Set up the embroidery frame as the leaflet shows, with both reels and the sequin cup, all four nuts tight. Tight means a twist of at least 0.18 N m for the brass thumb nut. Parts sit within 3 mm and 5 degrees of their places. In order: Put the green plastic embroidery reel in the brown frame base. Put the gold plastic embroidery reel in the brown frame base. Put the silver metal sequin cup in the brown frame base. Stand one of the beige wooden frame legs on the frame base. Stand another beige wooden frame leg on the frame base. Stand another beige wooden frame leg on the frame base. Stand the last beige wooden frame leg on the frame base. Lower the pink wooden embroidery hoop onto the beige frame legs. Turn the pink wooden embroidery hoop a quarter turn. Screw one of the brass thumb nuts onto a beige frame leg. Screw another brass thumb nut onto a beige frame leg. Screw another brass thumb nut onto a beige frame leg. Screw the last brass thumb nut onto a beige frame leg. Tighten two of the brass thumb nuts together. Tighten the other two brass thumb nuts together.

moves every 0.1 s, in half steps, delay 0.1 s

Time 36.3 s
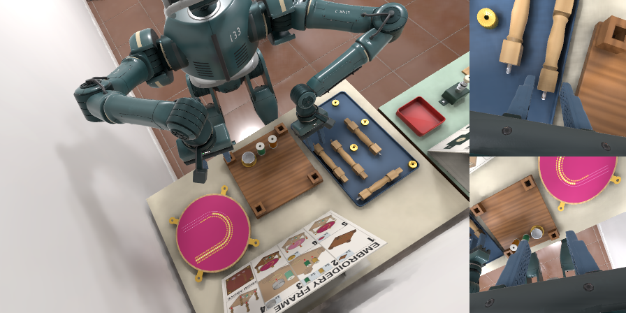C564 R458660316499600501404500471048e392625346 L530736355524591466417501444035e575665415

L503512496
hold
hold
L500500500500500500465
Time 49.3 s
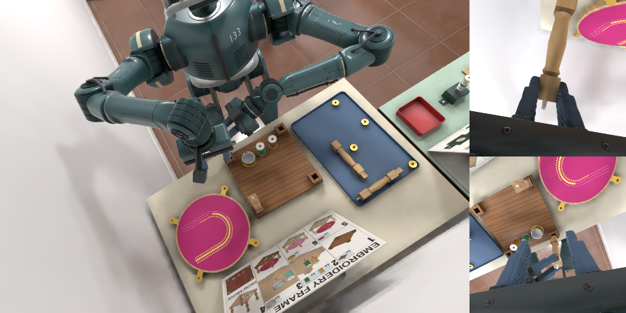C564 R458660316499600501404500471048e392625346 L449692347421541454550499413023e563662395

L501520497
L502518499
L500520500
L500526500
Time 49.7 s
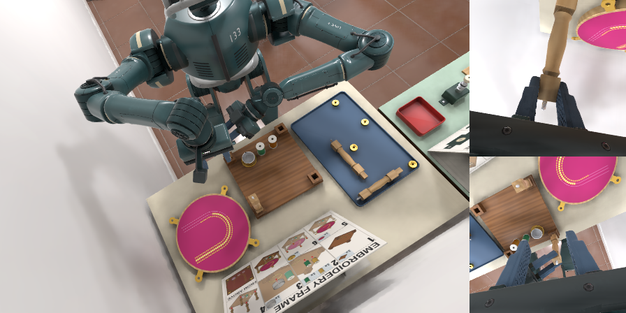C564 R458660316499600501404500471048e392625346 L450696346421541455550500413023e564666395

L499534498
L499526498
L498510501
hold
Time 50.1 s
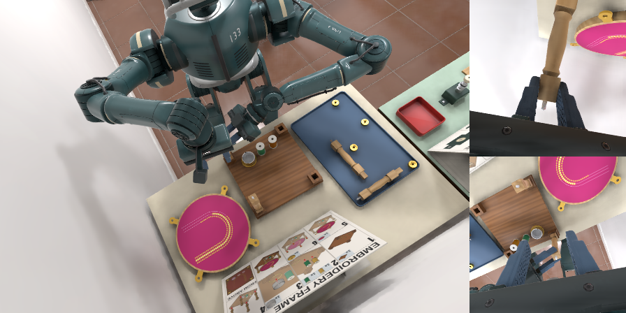C564 R458660316499600501404500471048e392625346 L450701346421541455550500413023e564671395

L500504500
Le499490498
hold
hold
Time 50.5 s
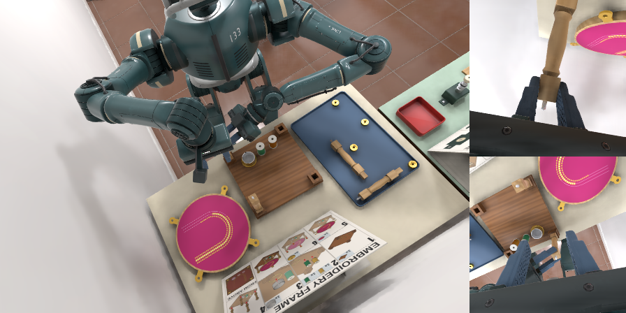C564 R458660317499600501404499471048e392625346 L450701347421540454550500413023e564670395

L500500500500500500500
hold
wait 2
L500500500500500500512
hold
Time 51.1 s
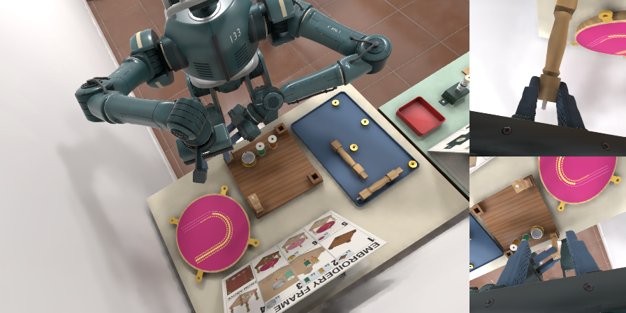C564 R458660316499600501404500471048e392625346 L450701347421540454550500413024e564670395

hold
hold
hold
L518484509502500499500
L540464519503500496500
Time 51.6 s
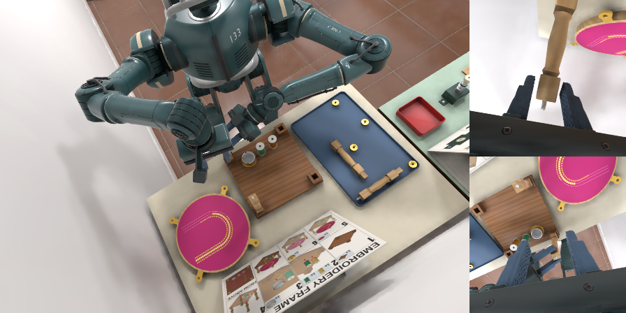C564 R458660316499600501404500471048e392625346 L450701347421540455550500413035e565668396

L558468514505500491500e529418551
L565484507507500486500e524414555
L569494496510498484500e516428552
L578500487512496479500e519470549
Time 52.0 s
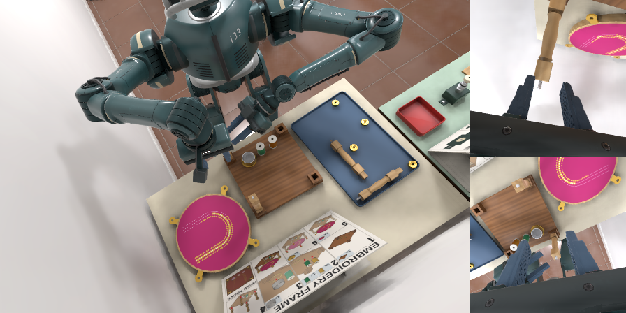C564 R458660316499600501404500471048e392625346 L463695349424548456550500413035e570651408

L600518477519498465500e521506539
L618536473525500455500
L626542471530500450500
L629540467530498450500
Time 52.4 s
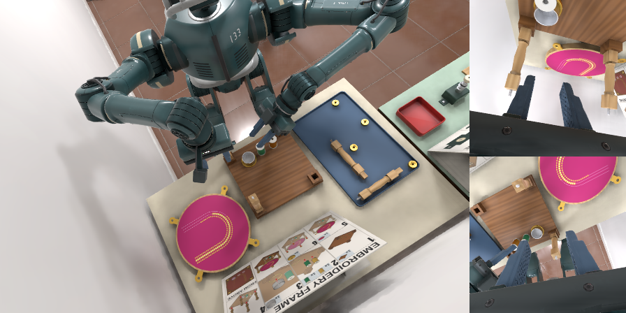C564 R458660316499600501404500471048e392625346 L485700345440572464551500414035e573652414

L630542467530498450500
L632542466529498449500e479476470
L632538466530498448500e472472460
L633536468530496448500e466476452
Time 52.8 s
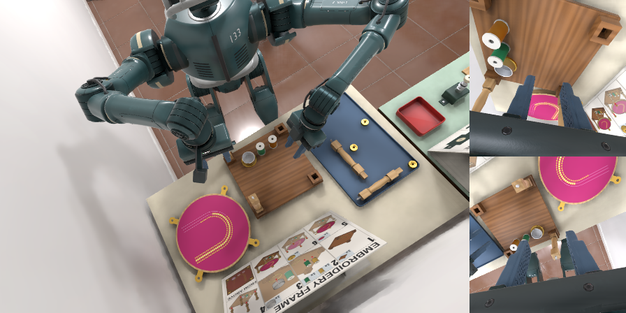C564 R458660316499600501404499471048e392625346 L513708338470594482552500415035e569647409

L635536467530496448500
L635534467529498449500
L635534467529498449500
L635532467530498448500
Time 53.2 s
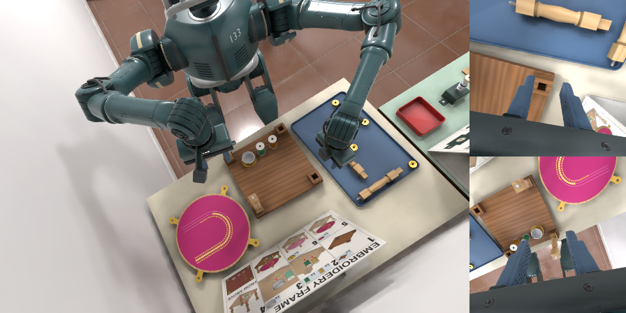C564 R458660316499600500404499471048e392625346 L542716332506600505554501416035e561646397

L631530468530498448500
L622528468526498452500
L607528473519498462500e452558445
L586530481512500474500
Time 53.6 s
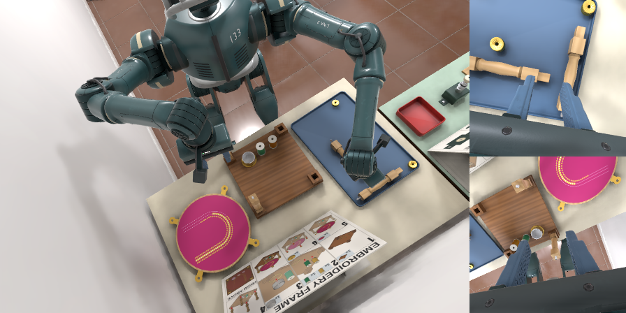C564 R458660316499600500404499471048e392625346 L569722326537589526555501417035e550655383

L561536493507500486500
L538532502
L519520502
hold
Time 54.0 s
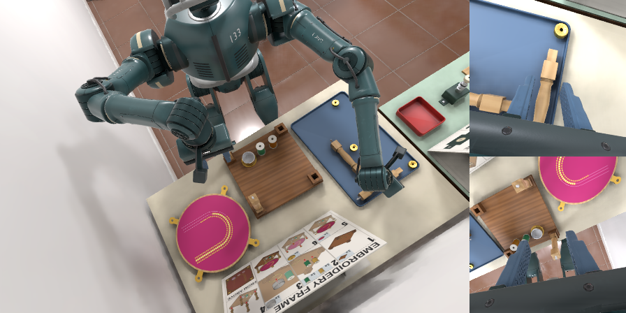C564 R458660316499600501404500471048e392625346 L580729325544584530556501417035e548662380

hold
hold
hold
L510518506
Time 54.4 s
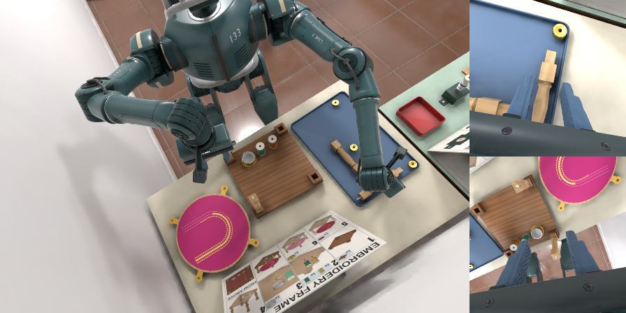C564 R458660316499600501404500471048e392625346 L581729325545584530556500417035e548662380

L519536513
L521542516502500499500
L517536512
L510522506
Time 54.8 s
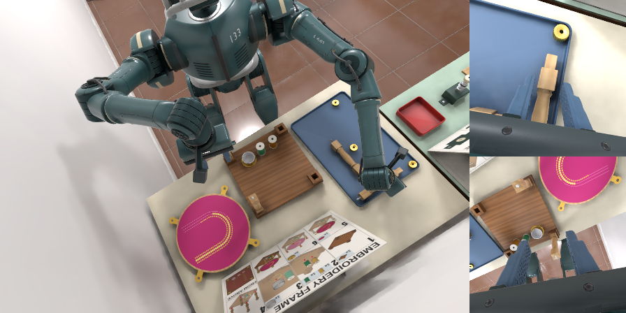C564 R458660316499600501404500471048e392625346 L584736328545584530556500417035e549666381

L506510504
L503502501
hold
L500500500500500500465
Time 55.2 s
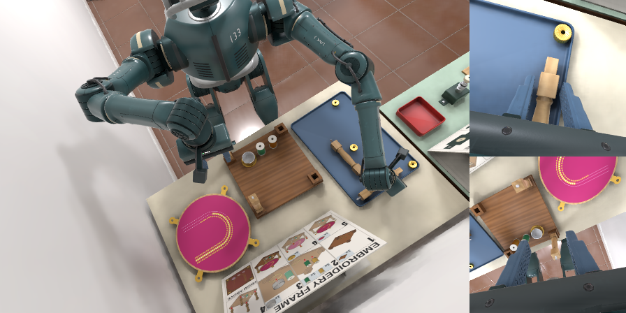C564 R458660316499600501404500471048e392625346 L585738328545584530556500417035e550667382

hold
hold
hold
hold
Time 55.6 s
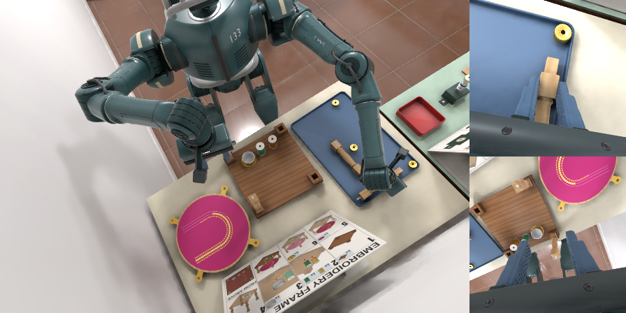C564 R458660316499600501404500471048e392625346 L585738328545584530556500417023e550667382

hold
L498468501
L493440503497504504500
L472440511493514512500
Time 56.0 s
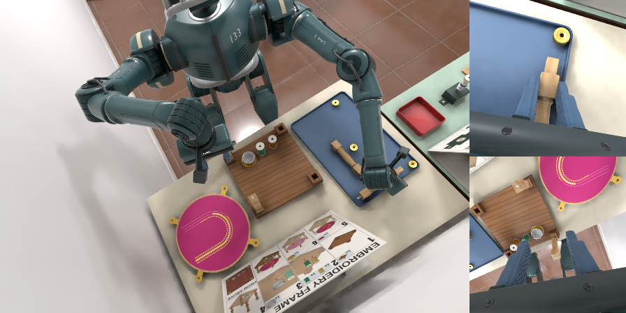C564 R458660316499600501404500471048e392625346 L585731329545585529554500416023e552662384

L449456522489526523500
L432466528486534531500
L414478534485544543500
L399488539487554551500
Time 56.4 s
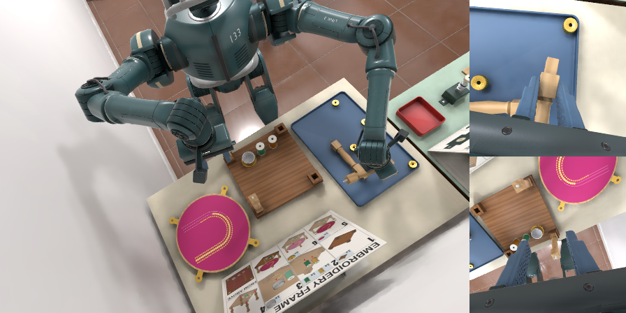C564 R458660316499600501404500471048e392625346 L571724334530595510531500405023e565652400

L391492545491558555500
L390492548499558558500
L391492550503558558500
L391490554510558557500
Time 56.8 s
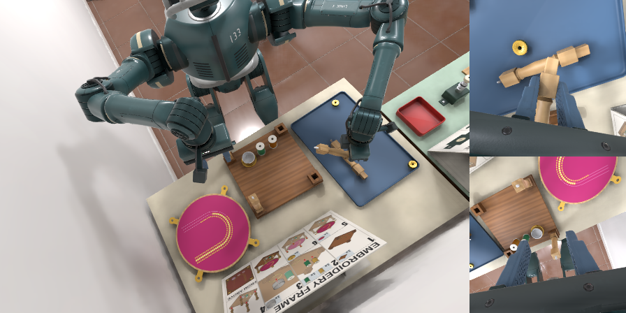C564 R458660316499600501404500471048e392625346 L547722344491600501488500401023e574654414

L392488558516558557500
L396488561521558554500
L397486563528560553500
L398484564534560548500
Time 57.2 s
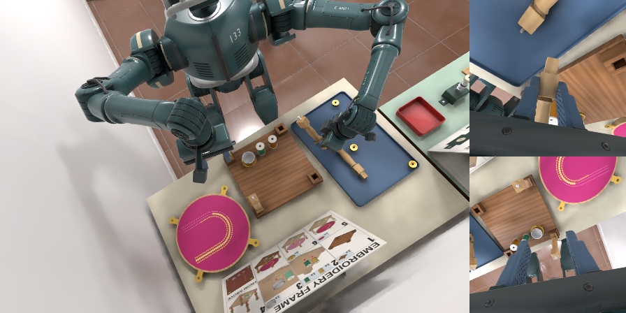C564 R458660316499600501404500471048e392625346 L525719357459587526447500415023e573660411

L400484563539558544500e465522432
L408484562540554538500
L418488557536546529500
L433498545527534520500
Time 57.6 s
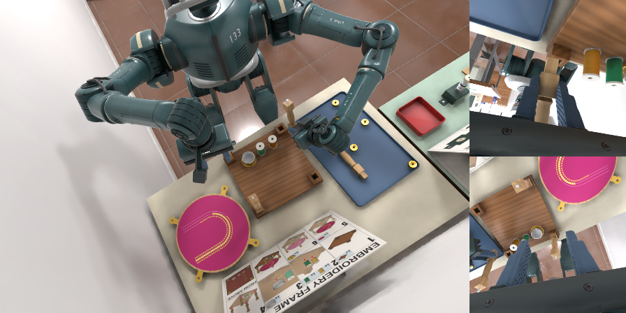C564 R458660316499600501404499471048e392625346 L505716370456562565418501443023e565665397

L457516530517518512500
L476526516507506505500
L490518507
hold
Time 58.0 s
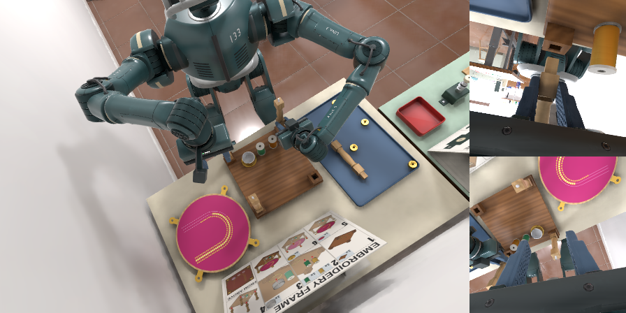C564 R458660316499600501404499471048e392625346 L498719374458554573413500450023e562670393

hold
L501508497
L501518497
L500520500
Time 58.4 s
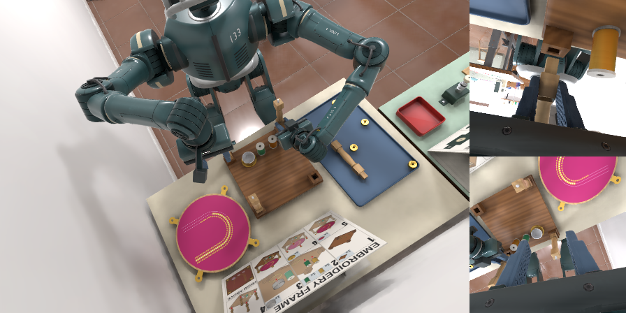C564 R458660316499600501404500471048e392625346 L498721374458555573413500450023e562671393

L500518500
L500522500e496506495
L500528500e496506495
L499526498
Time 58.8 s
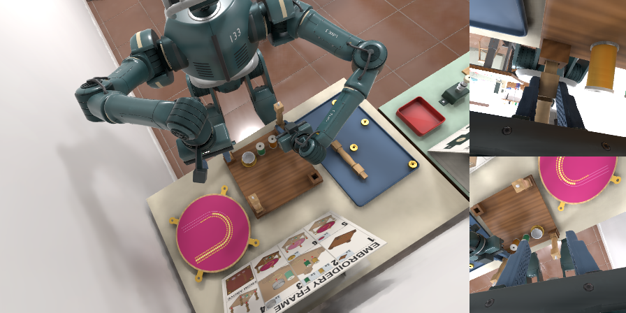C564 R458660316499600501404500471048e392625346 L498726374458555573413500450023e561672392

L500520500
L500512500
hold
hold
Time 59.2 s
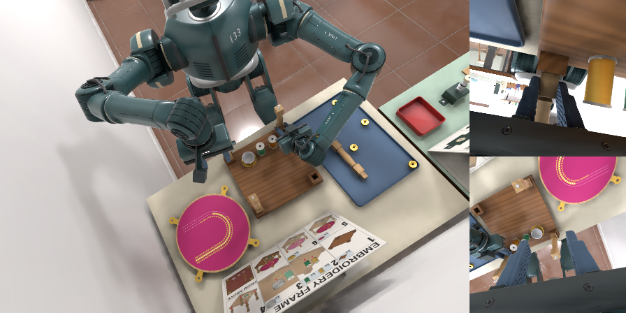C564 R458660317499600500404500471048e392625346 L498728374458554573413500450023e561674392

hold
L500500500500500500500
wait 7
L500500500500500500512
hold
hold
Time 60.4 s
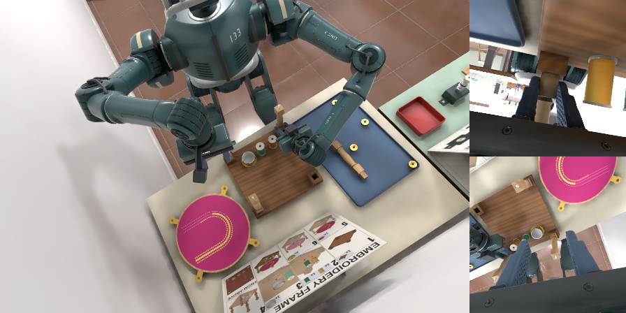C564 R458660316499600501404500471048e392625346 L498728374458554573413500450031e561674392

hold
L503494496
L514474478496500497500
L528456462488500493500
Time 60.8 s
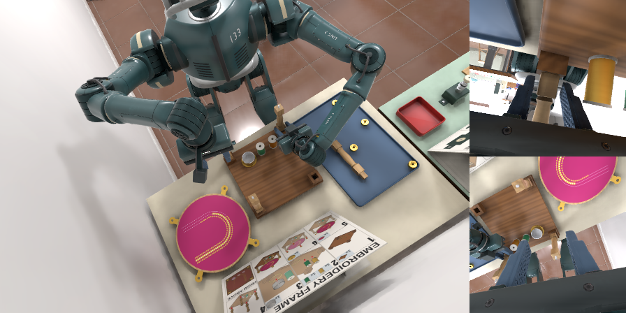C564 R458660316499600501404500471048e392625346 L499727373458554573413500450035e561673392

L552464460463498478500
L575480466438496463507
L586496477427496458500e555436582
L590510484424496457500e550450591
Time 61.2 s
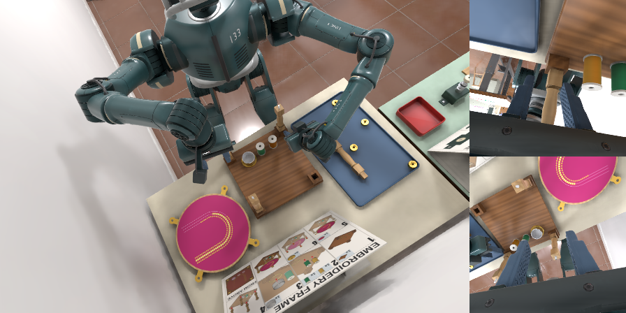C564 R458660316499600501404500471048e392625346 L512721365471582549414501448042e569660402

L591518487426496456500
L592518489427496455500
L590518488429496454500
L581518488433498457500
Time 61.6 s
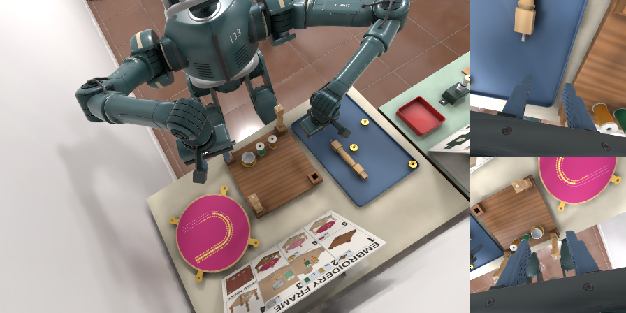C564 R458660316499600501404500471048e392625346 L532724363503600497416500445042e578658424

L559524485450500469500
L537530485472500482500
L520524491489498492500
L507508497
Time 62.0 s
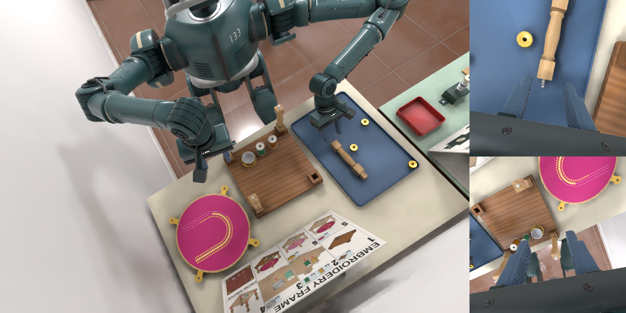C564 R458660316499600501404500471048e392625346 L543730360523592467417500444042e580662432

hold
hold
L505520493
L509540487
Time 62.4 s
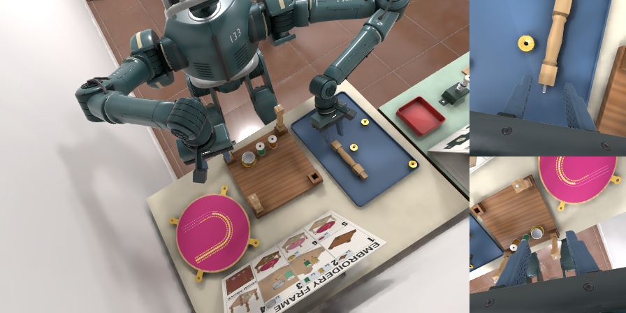C564 R458660316499600501404500471048e392625346 L544732359523591467417500444042e580663431

L511544486
L507536488
L505522493e497500488
L503510496
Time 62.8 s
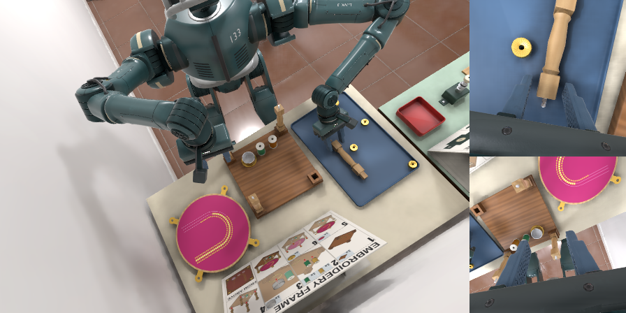C564 R458660316499600501404500471048e392625346 L546740357524591467417501444042e579665428

L501502497
hold
L500500500500500500460
L500500500500500500460
L500500500500500500460
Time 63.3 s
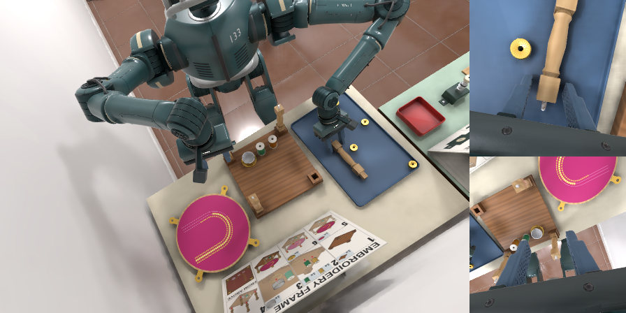C564 R458660316499600501404500471048e392625346 L546740357524591467417501444037e579664428

hold
hold
hold
hold
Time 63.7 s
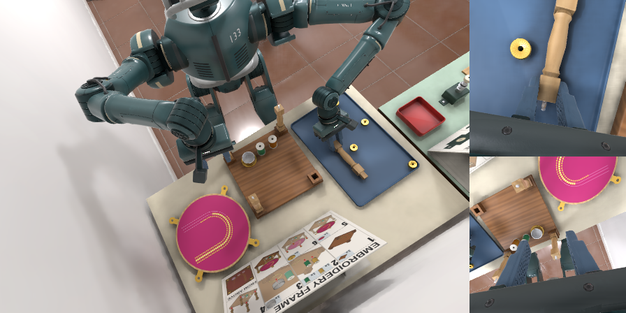C564 R458660316499600501404500471048e392625346 L546740357524591467417501444023e579664428

hold
L500470500503498501500
L499440498506492504500
L495430494519474516500
L489436490533456528500
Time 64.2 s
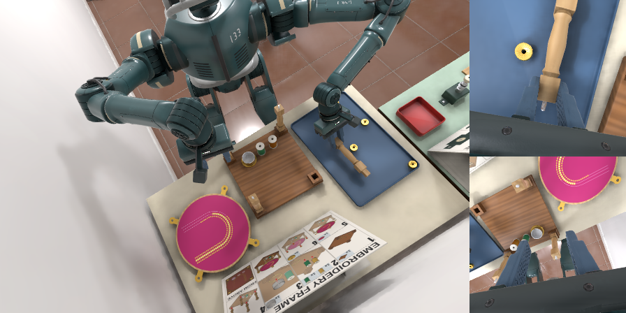C564 R458660317499600500404500471048e392625346 L546730356521594475423500437023e579661427

L480442485539448539500
L473448480537446544500
L468450475532446549500
L467450472527446551500
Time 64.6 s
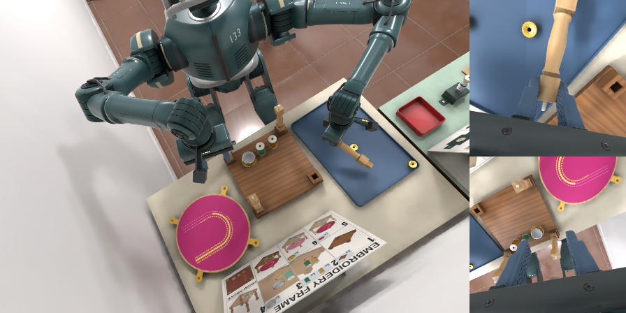C564 R458660316499600501404499471048e392625346 L540718352491600504454500411023e576657417

L467452467519446553500e493502481
L467450463515446555500e498504496
L465448459507446556500
L466446456503446558500
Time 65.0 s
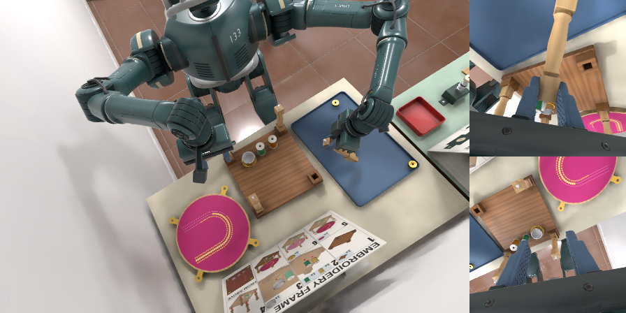C564 R458660316499600501404500471048e392626347 L533707344450586503493499400023e575658415

L467446454497446559500
L470444450490446558500
L471444449485448556500
L474448450482452551500
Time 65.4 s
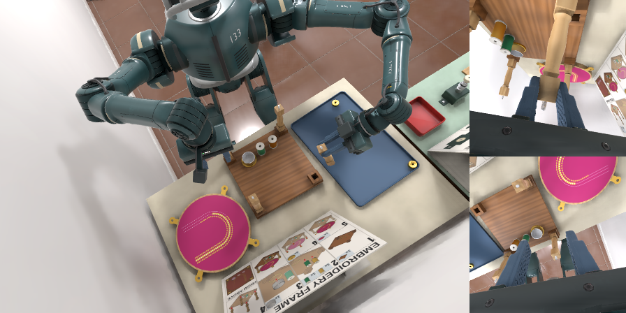C564 R458660316499600501404500471048e392626347 L526695333423557472533499406023e578664422

L481474460486466536500
L487500473491480518500
L491508486
hold
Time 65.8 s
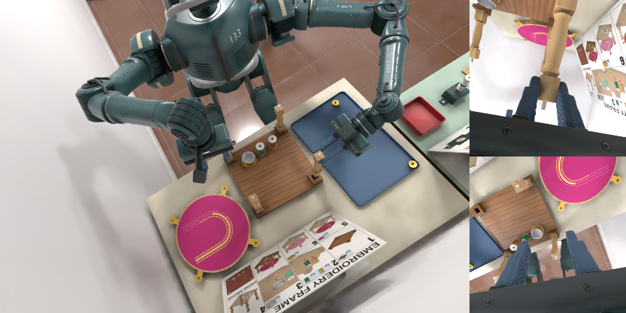C564 R458660316499600501404500471048e392626346 L524692327421541455549500413023e579668425

L498500501500500500500
hold
L500502500
L501512502e502498499
L499520503e501500502
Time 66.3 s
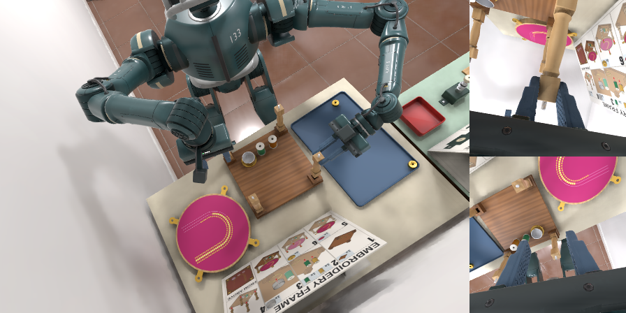C564 R458660316499600501404500471048e392625346 L524693327421541455549500413023e579668425

L499520503
L499518503
L500522500
L500526500
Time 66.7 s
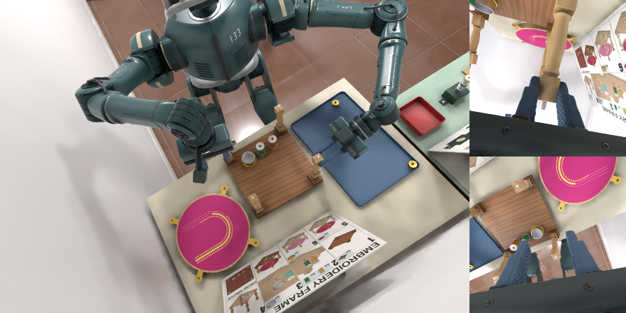C564 R458660317499600501404500471048e392625346 L524697327421541454550499413023e579669425

L498532501
L500520500
L500512500
hold
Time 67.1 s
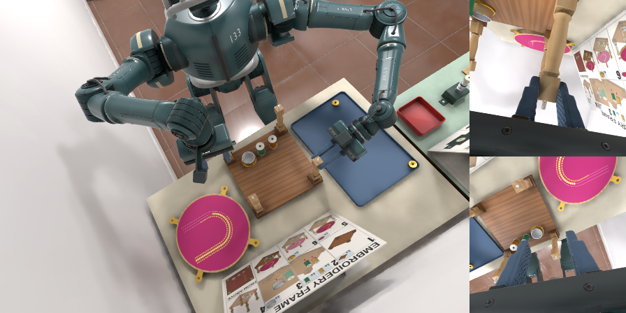C564 R458660317499600501404500471048e392625346 L524701327421541455550499413023e579671425

hold
L500500500
L500500500500500500500
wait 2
R490524478499516498494 L500500500500500500512
R480546458498534496500 L503498501
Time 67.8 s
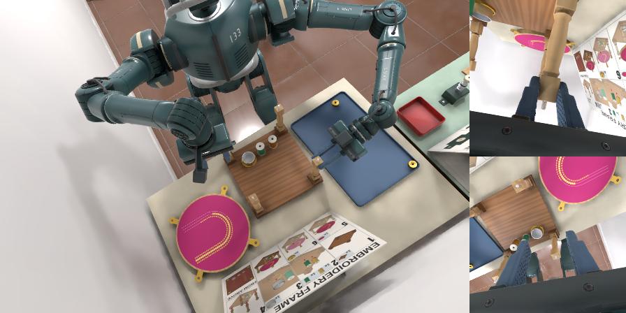C564 R457661315500600500403500475047e391626346 L524701327421541454550499413026e579671425

R476554449497556495500 L517482507
R480550454497572495500 L531458518501500497500
R482548458497580493500 L529434519504496494500
R481546456497582493500e479508499 L513424514506490490507
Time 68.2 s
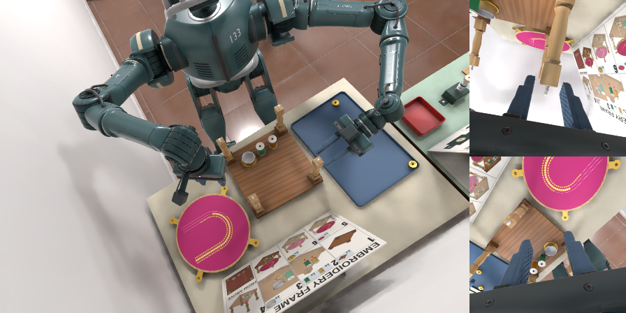C564 R453673305503600497403504525042e386631344 L529693330422543454551499414035e580668429

R478546455496582491500 L480432505510486484500
R479546457496582491500 L447452496513484481500
R479548457496582491500 L420472490516482477500
R481546456496580491500 L406488485517480476500e479438446
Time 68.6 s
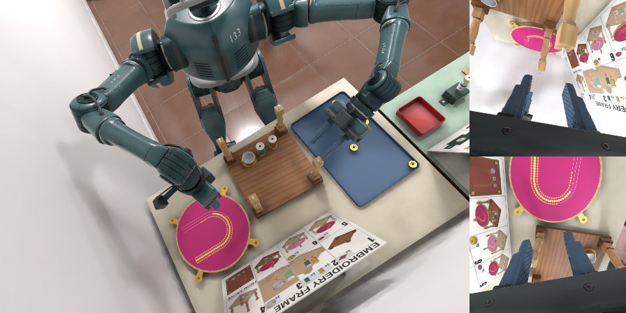C564 R448683295506599491436511576042e383633343 L519682330435557450560499420042e579658427

R481546456496580491500 L397498485518478478500e466424434
R479546457496580491500 L395504484519478480500e452420423
R479546457495578489500 L397508485521478479500e436416417
R479544457495578489500 L399508484522478481500e420416416
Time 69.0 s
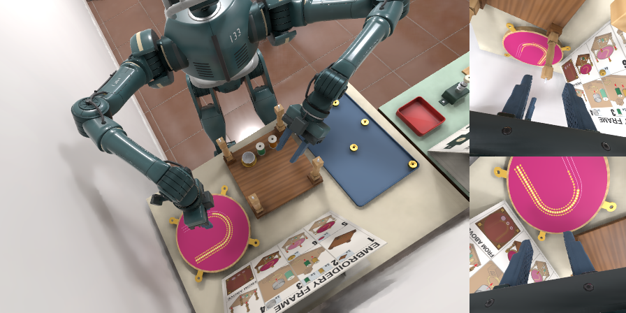C564 R444693286505599484491516598042e382636342 L496682326453574451572500430042e568641411

R479546457495578489500 L398506487522478481500
R479546457494576487500 L396506487522478481500
R479546457491576486500 L396504486523478483500
R477544456491576486500e511510495 L396506487524478484500
